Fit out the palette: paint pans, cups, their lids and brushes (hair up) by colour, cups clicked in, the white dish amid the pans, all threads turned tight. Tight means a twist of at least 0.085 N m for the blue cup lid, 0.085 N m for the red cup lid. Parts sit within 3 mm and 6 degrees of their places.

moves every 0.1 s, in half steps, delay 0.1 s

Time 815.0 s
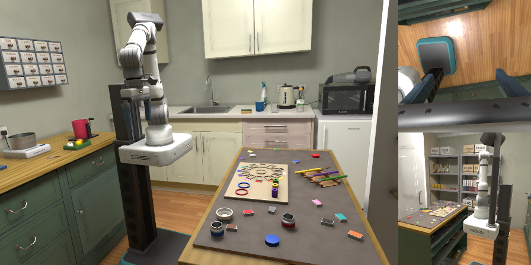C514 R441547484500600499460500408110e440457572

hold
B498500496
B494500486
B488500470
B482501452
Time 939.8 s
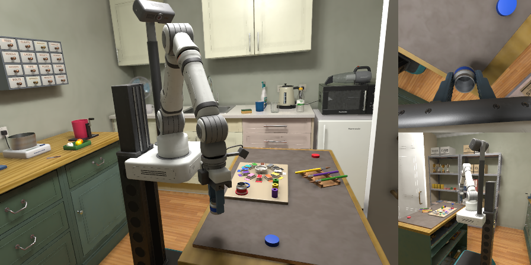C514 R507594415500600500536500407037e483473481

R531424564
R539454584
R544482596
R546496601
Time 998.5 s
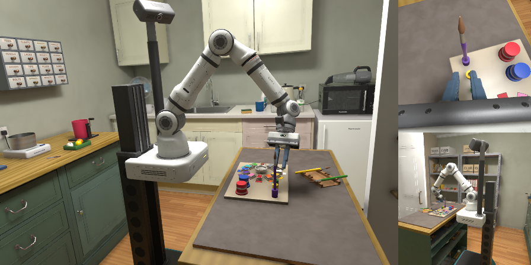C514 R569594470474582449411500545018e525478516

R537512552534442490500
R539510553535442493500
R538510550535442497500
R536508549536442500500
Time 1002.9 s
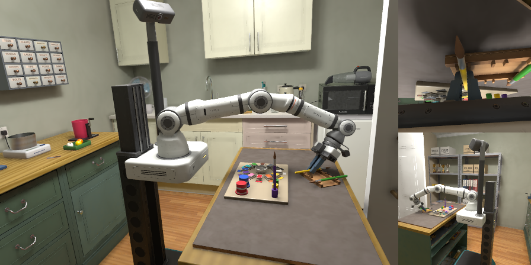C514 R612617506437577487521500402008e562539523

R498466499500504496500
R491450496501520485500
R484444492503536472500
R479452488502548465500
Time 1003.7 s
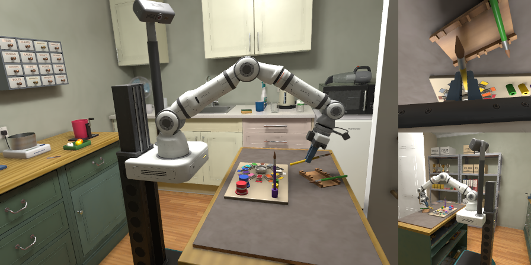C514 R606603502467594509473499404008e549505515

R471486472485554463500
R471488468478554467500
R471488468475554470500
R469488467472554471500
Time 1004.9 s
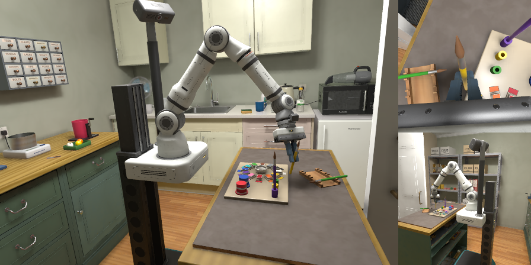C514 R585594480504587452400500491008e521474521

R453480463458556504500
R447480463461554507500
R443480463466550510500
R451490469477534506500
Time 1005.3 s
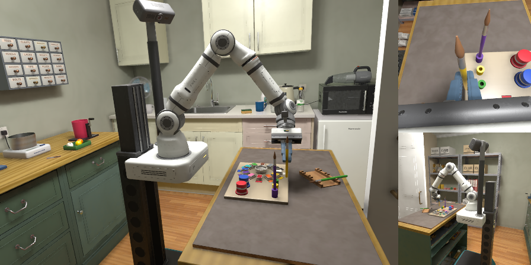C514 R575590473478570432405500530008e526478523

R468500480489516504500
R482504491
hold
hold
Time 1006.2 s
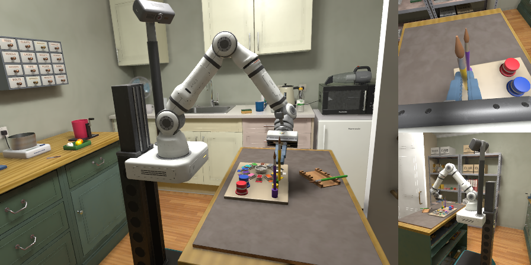C514 R567590468468564430409500541008e528480521

R478506489
R487510494
R496512498
R498512499
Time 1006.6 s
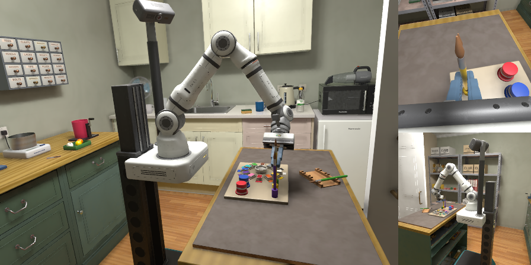C514 R563591466468564430409500541008e527479519

R500510500
R500508500
hold
hold
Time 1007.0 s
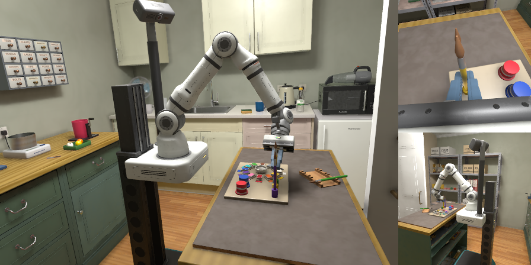C514 R563594466468564430409500541008e529481519

hold
hold
hold
R500506500
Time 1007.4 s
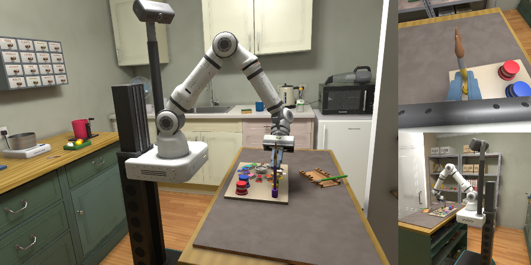C514 R563594466468564430409500541008e529481519

R500514500
R500520500
R500522500
R500518500
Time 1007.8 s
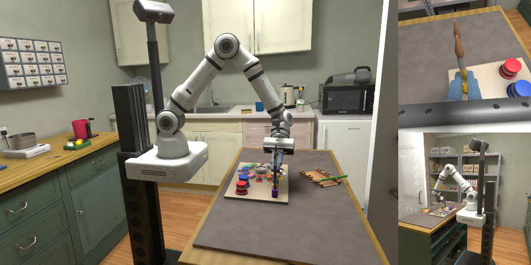C514 R563597466468564430409500541008e530482519

R500512500
R500508500
R500508500
hold
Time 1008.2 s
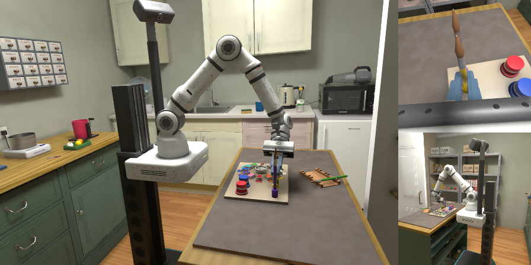C514 R563599466468564430409500541008e532484518

hold
hold
R500500500500500500510
hold
hold
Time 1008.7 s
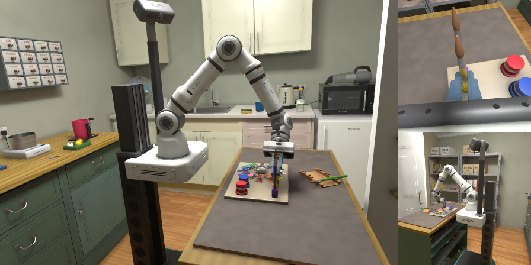C514 R563600466468564430409500541008e532484518

hold
hold
hold
R502494505
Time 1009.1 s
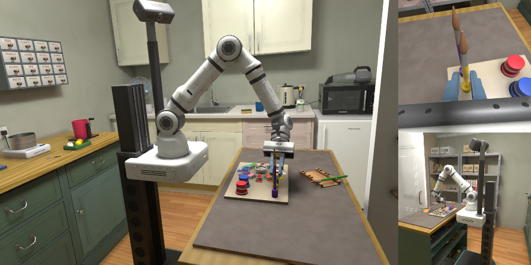C514 R563600466468564430409500541018e532484518

R505484516
R517480538506504501500
R531482564517510502500
R538490577533520501500
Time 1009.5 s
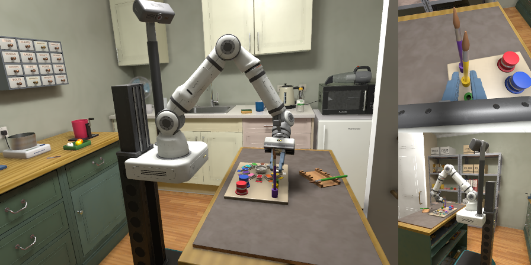C514 R566597471467566433410498543018e532483520

R537502574547528499500
R536510567557530493500
R540514564561532485500
R544512564560532478500
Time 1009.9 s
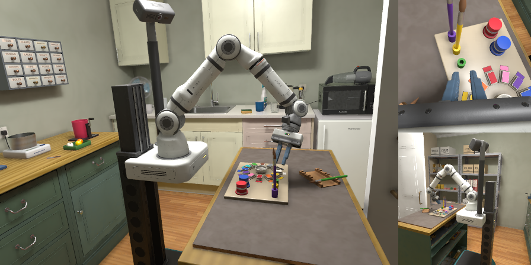C514 R574597487459585466418483555018e532483521

R550510561556532472500
R558510553551532465500
R569510545546532460500
R574508530542534456500
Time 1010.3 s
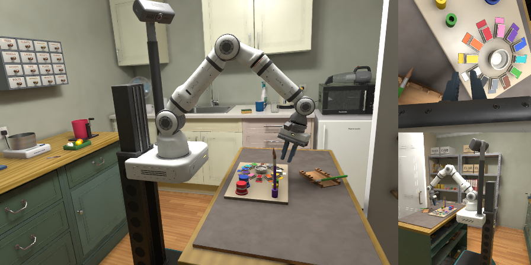C514 R587600500480597513429476566018e530484513

R581508511536536451500
R581506489528540449500
R577504467519542449500
R573502451511546450500
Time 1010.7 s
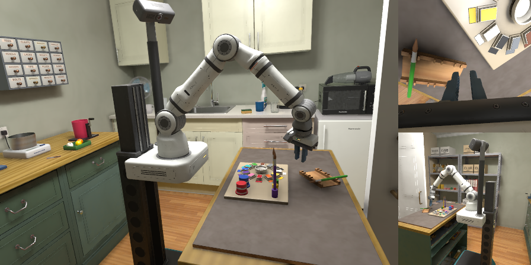C514 R604601500520592533441484579018e528484507

R571502442506550452500
R570510436500552455500
R564526434495552464500
R547536445494542477500
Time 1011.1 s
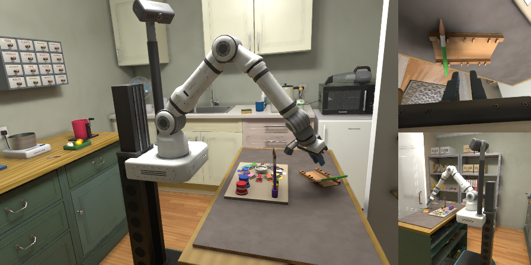C514 R617602489554581524465496594018e528485503

R523540467496522489500
R507530486497508496500
R501516494
hold
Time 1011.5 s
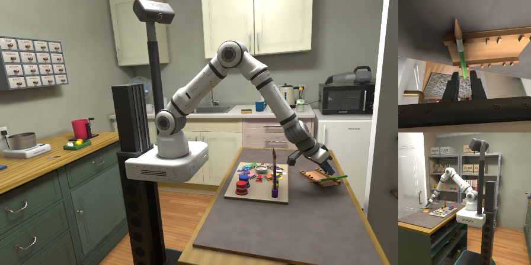C514 R622609483563577513479500598018e532491501

hold
hold
R500506500
R501514498
R503526499
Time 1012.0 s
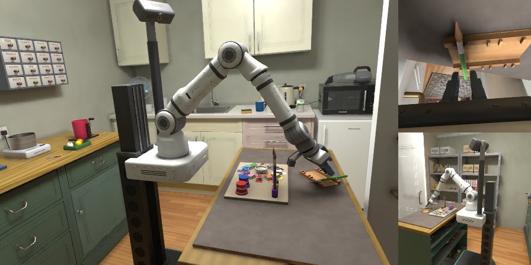C514 R622610483563577513479500598018e533491500

R506532501
R506530501
R504520500
R502510501
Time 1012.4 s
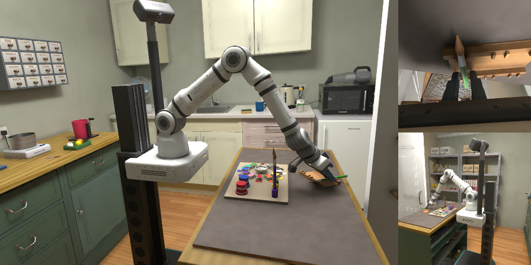C514 R623616483563577513479500598018e536496499

hold
hold
R500498500501500498488
hold
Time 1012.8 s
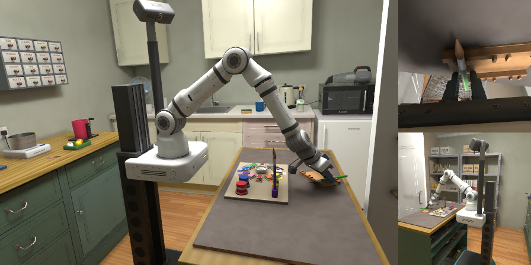C514 R623617483563577513479500598018e537497499

hold
hold
hold
hold
R498484499
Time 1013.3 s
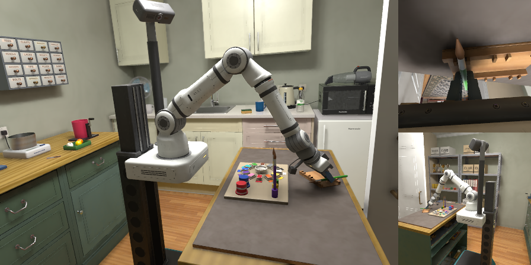C514 R623617483563576513479500598008e537497499

R496468500504496502500
R483450503513480502500
R466444505524464505500
R448450506530454517500
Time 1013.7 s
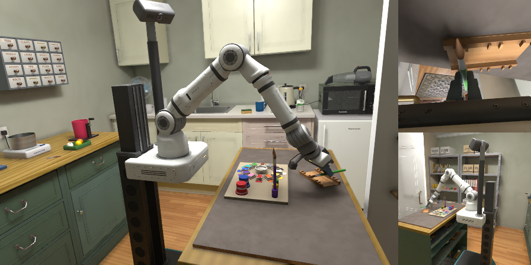C514 R621609484561576523470494595008e534494498

R439464506527452531500
R434474503521454544500
R434480498513460551500
R434482494503466557500
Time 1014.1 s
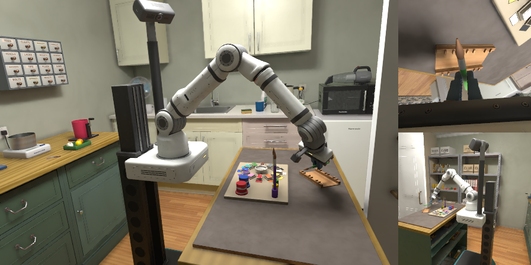C514 R609602484530580552447469579008e531494492

R435484492492470561500
R438484489481474560500
R444484488473480558500
R446484487465484556500
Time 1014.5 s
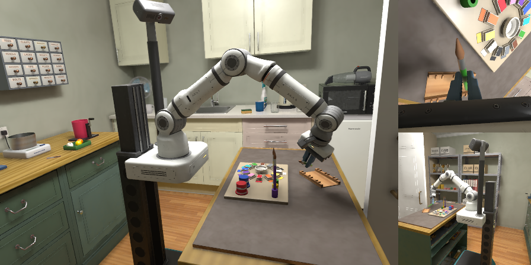C514 R596598482485587547449452572008e535498493

R449486486460488554500
R452484485454490548500
R454482484449492544500
R456482485445496540500
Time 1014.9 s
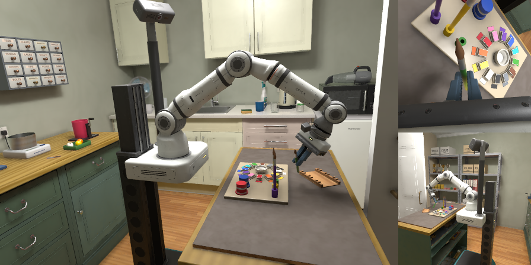C514 R585595479450585518460459582008e540500500

R461482485443496534500
R461480485441496529500
R461478485444498523500
R463482488459498515500
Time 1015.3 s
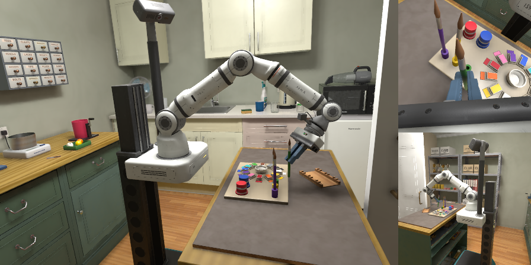C514 R576591475431569481465491593008e543499509

R469486491476498508500
R479492496
hold
hold
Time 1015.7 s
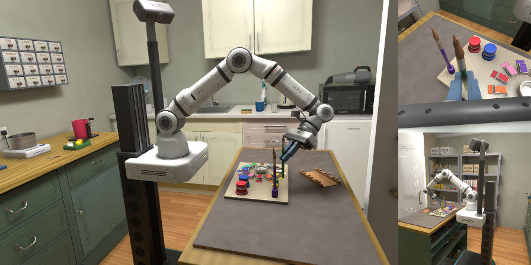C514 R571589474429565473464500593008e541496511

hold
R492500503
R484498505
R475500510
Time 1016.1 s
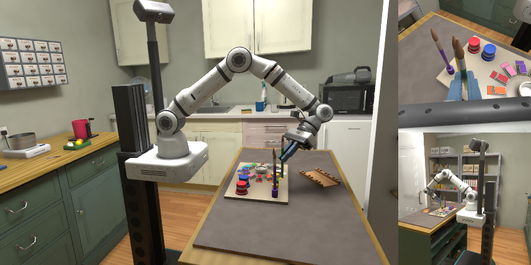C514 R571589474429565473464500593008e541496511

R472502511
R478506509
R487510505
R495514502
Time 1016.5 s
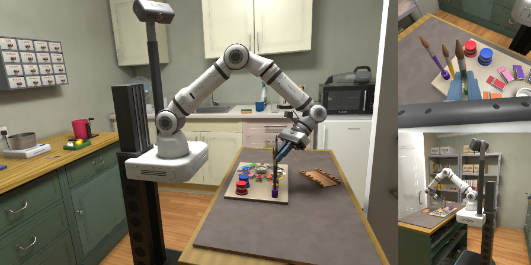C514 R566590476429565473464500593008e539493512

R500512500
R500510500
R500508500
hold
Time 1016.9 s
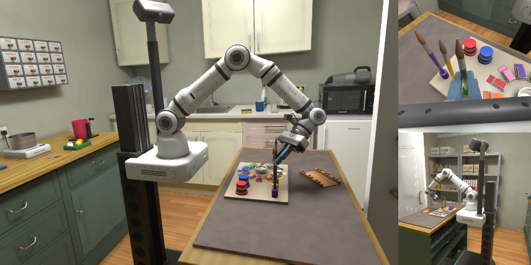C514 R565592476429565473464500593008e540494512

hold
hold
R500506500
R500514500
R500522500
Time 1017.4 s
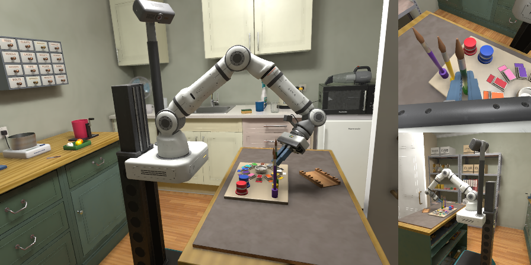C514 R565593476429565473464500593008e540494512

R500522500
R499518502
R499512502
R500508500
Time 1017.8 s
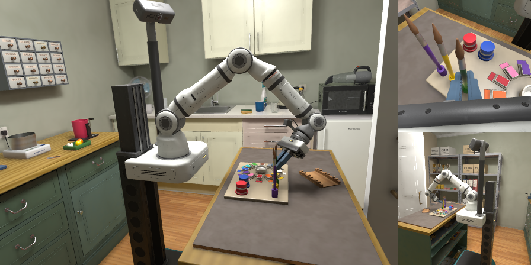C514 R566598476429564473464500593008e542497511

R498506499
R498504499
hold
hold
R500500500500500500510
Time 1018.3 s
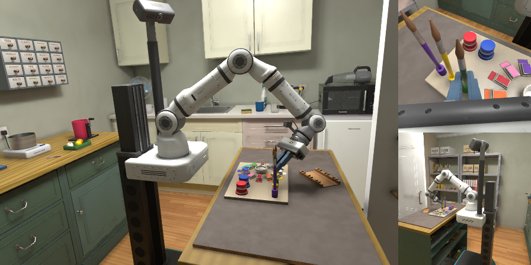C514 R565599476429565473464500593008e542497511

hold
hold
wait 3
R500500500
hold
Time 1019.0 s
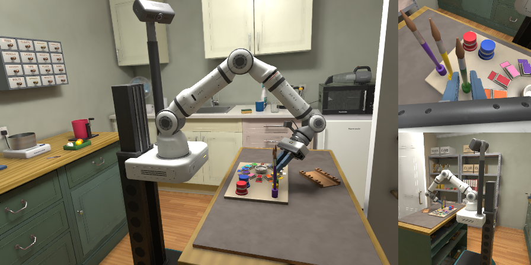C514 R565599476429565473464500593018e542498511

R504496502
R513488504
R528472512
R545454518
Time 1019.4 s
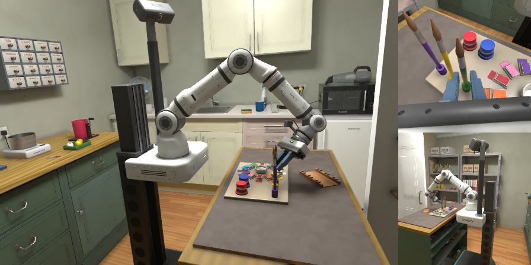C514 R567598477429565473464500593018e542498511

R555442520500500500522
R556438521
R547446517
R532462512
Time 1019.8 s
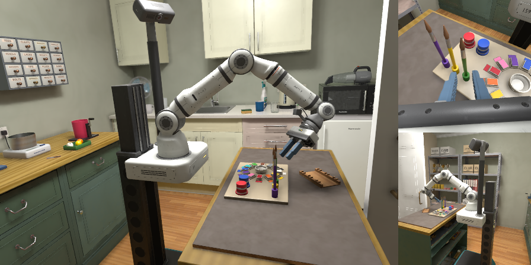C514 R577587481429565473464500593031e543498515

R517480506
R507492504
hold
hold
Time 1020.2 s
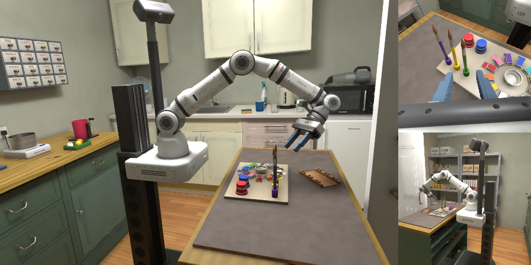C514 R582581483429565473464500593040e544499516

R498500499
hold
R498496499
R500484500
R498468499500502500500
R494440495500508500500
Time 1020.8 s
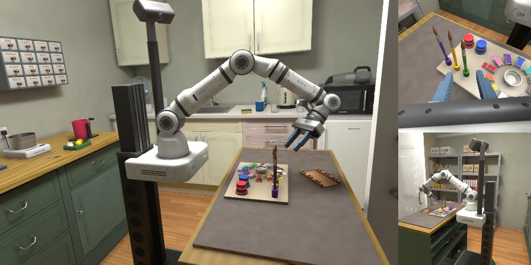C514 R582580482429564473464500593040e544498516

R487420487500514500482
R470422465503520499500
R455444446504526500500
R449490437504528500500
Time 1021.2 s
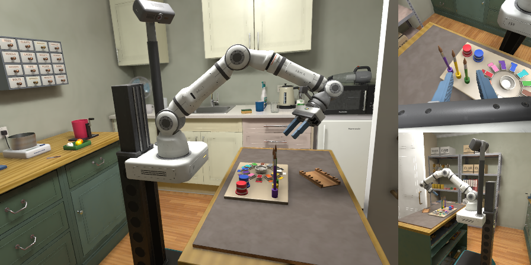C514 R579566479427565480473499596038e539493513

R451534440503528499500
R463572457503526499500
R477592475503526499500
R487602489503524499500
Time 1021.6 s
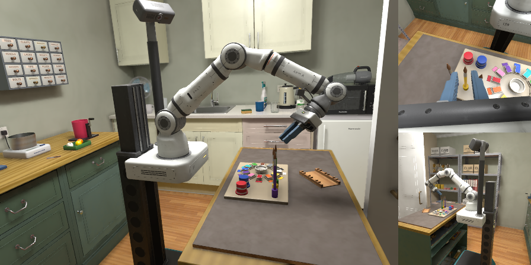C514 R569573467425566499495496600022e537496500

R496596496501520498500
R498572499501512498500
R499546502
R500522500
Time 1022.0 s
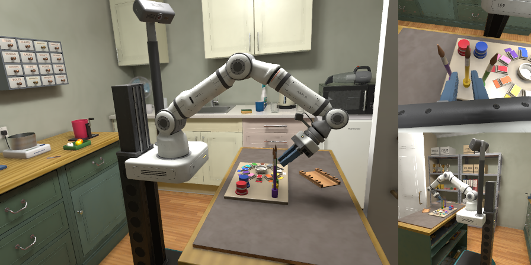C514 R568590466425566509507495600022e540503496

hold
hold
hold
hold
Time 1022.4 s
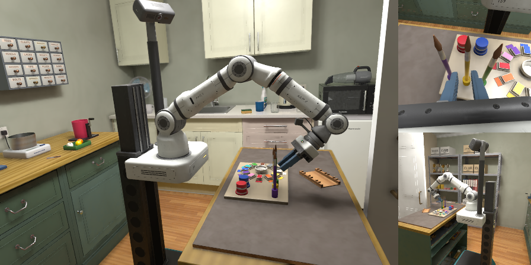C514 R568593466426566509507495600022e541504495

R493504501
R486510502
R479516503
R476520504
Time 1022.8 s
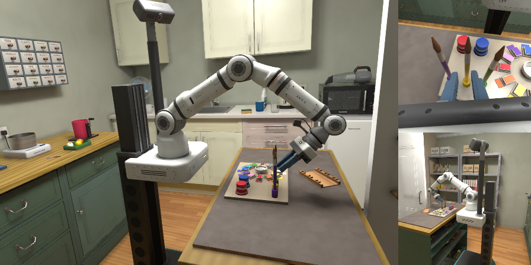C514 R566594466426567509507495600022e540504495

R479518503
R483514503
R490508502
hold
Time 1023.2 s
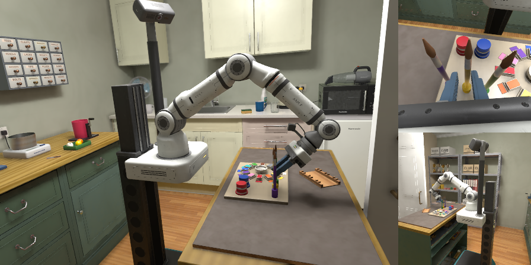C514 R562598467426566509507495600022e539503495

hold
R500498500500500500485
hold
hold
hold
